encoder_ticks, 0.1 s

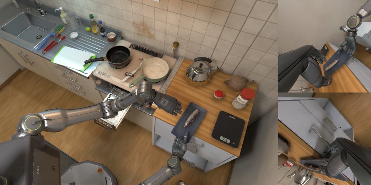R joints 56 -6 30 54 -36 115, 898 108 163, 60 79 14, 13 7 -99, 32, tips 18 30 148, 25 79 149, 5 79 149, -15 80 144, -33 82 130. L joints 52 20 90 34 -92 -35, 809 234 362, 33 18 -92, -64 77 -8, 60, tips 17 -17 148, 25 -94 149, 4 -95 149, -15 -95 145, -32 -98 130. Torso joints 672. Camera 558 -177 1331, 9 52 -85, 96 -27 -6
2680,1978,2390,2659,1638,3356,32,18,30,148,25,79,149,5,79,149,-15,80,144,-33,82,130,2636,2281,3072,2429,998,1651,60,17,-17,148,25,-94,149,4,-95,149,-15,-95,145,-32,-98,130,672

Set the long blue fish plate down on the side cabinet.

2608,1978,2533,2570,1570,3443,31,18,32,148,26,80,149,5,80,149,-15,80,144,-33,83,130,2637,2280,3072,2429,998,1651,60,18,-17,148,25,-94,149,4,-95,149,-15,-96,145,-32,-98,130,672
